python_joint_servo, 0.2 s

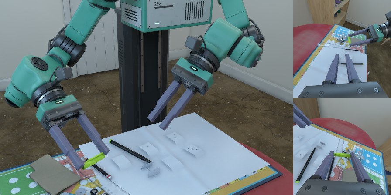R joints -32 22 45 102 -93 60 -72, 398 -391 68, 79 27 -54, 37 -93 8, 54. L joints 38 -3 -48 78 -127 63 -14, 415 -244 118, 12 -76 -64, -90 -36 26, 21. Torso joints 567. Camera 875 -525 430, -79 43 -43, 48 88 0
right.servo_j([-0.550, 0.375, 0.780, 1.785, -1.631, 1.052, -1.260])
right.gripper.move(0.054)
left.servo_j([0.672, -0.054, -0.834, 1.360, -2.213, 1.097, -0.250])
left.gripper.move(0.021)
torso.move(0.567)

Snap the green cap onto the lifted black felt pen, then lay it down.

right.servo_j([-0.601, 0.300, 0.717, 1.972, -1.713, 0.971, -1.247])
right.gripper.move(0.044)
left.servo_j([0.672, -0.054, -0.834, 1.361, -2.214, 1.097, -0.249])
